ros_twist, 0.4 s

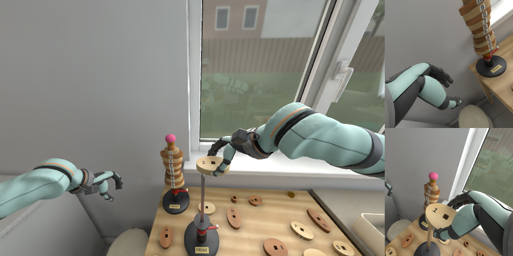R 439 -38 388, -6 51 -86, 99 13 1, 54, tips 13 8 105, 17 74 105, 3 74 105. L 461 300 224, 0 -21 -98, -100 -1 0, 34, tips 13 -16 104, 18 -63 105, 4 -63 105. Base. Head 3 18. Camera 163 6 628, 90 5 -43, 5 -100 -1

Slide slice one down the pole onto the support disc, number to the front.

right_twist: {linear: {x: -0.016, y: 0.058, z: -0.012}, angular: {x: -0.01, y: 0.01, z: 0.02}}
right_gripper: {position: 0.039}
right_thumb: {thumb_x: 0.000, thumb_y: 0.000, thumb_z: 0.000}
right_index: {index_x: 0.000, index_y: 0.000, index_z: 0.000}
right_middle: {middle_x: 0.000, middle_y: 0.000, middle_z: 0.000}
left_twist: {linear: {x: 0.000, y: 0.001, z: 0.000}, angular: {x: 0.00, y: 0.00, z: 0.00}}
left_gripper: {position: 0.034}
left_thumb: {thumb_x: 0.000, thumb_y: 0.000, thumb_z: 0.000}
left_index: {index_x: 0.000, index_y: 0.000, index_z: 0.000}
left_middle: {middle_x: 0.000, middle_y: 0.000, middle_z: 0.000}
cmd_vel: {linear: {x: 0.000, y: 0.000}, angular: {z: 0.000}}
head: {pan: 0.00, tilt: 0.00}
